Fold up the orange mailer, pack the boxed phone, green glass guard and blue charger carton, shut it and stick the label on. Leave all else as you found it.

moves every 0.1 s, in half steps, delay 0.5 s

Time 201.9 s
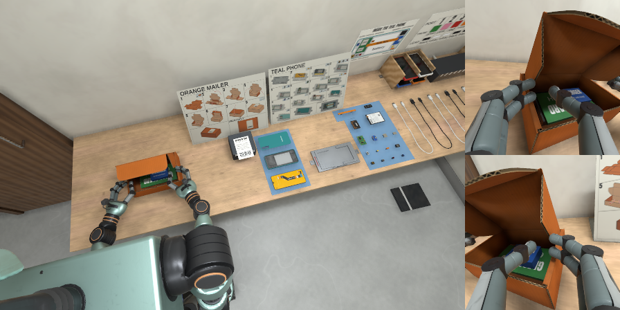C567 R428746335440518578580515558020t500481646i512520646m488517646e481706218 L376746321515518597598484488020t500519646i512480647m488482647e386706193

R519492475 L496492471
R519492475 L496492469
R520492473 L496492467
R522492470 L495492462
R530492463 L495490454
R535488456 L492488445
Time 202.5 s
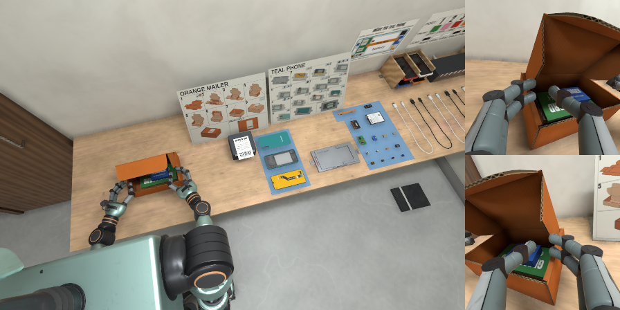C567 R430745332440518578580516558019t500481646i512518646m488517646e483704214 L375746318515518597598484488019t500518646i512482647m488483647e385705189

R525490468 L496492460
L499496485
R500500500
L499500504
hold
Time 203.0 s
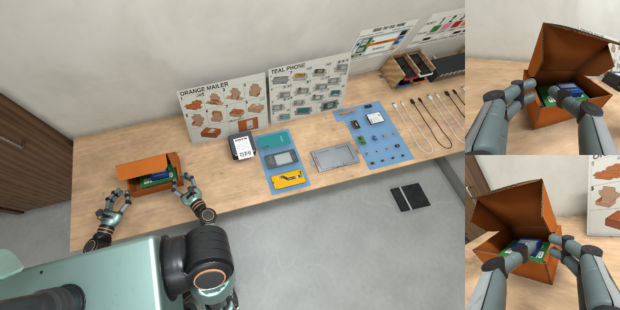C567 R437743323440518578580515558019t500481646i512518646m488517646e490700206 L373743307515518597598484488019t500518646i512482647m488483647e383700179

hold
R500500500
L500502500
R500500502 L500502502
hold
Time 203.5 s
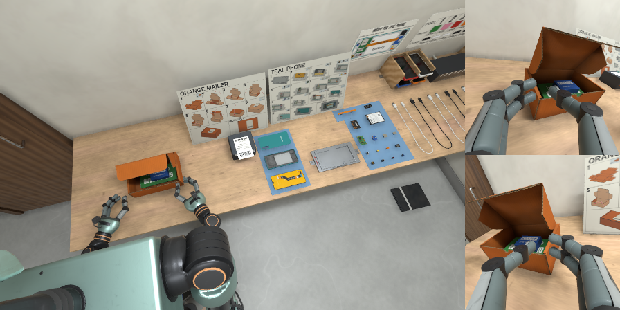C567 R439743321440518578580515558019t500481646i512518646m488517646e491699205 L373743304515518597598484488019t500518646i512482647m488483647e383699177

hold
R500500500
R511498496502500500500t500498500i500502501m500502501 L496492497498506502500t500507500i500494500m500494500
R537494487509500504500 L485476493493518503500t500515500i500485500m500485500
R561490479515500505500m500502500 L476462489489528506500t500522500i500478500m500478500
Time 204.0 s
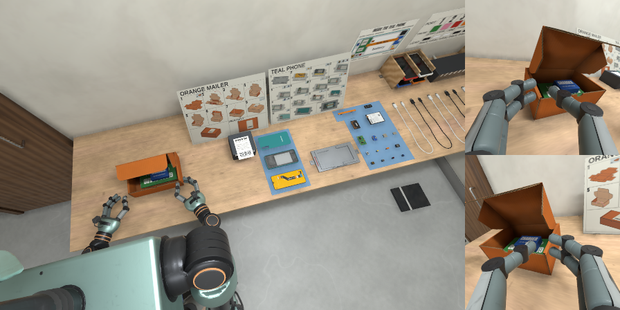C567 R439743321440518578580515558019t500481646i512518646m488517646e491699205 L373743304515518597598484488019t500518646i512482647m488483647e383699177

R576486478513500507500 L472454486484532507500i500482500m500482500
R584484478506502509500 L470450488484536507500
R569488483502502511500 L472446497484540507500
R534494492 L478442510482542507500t500502500
L488442530480540506500
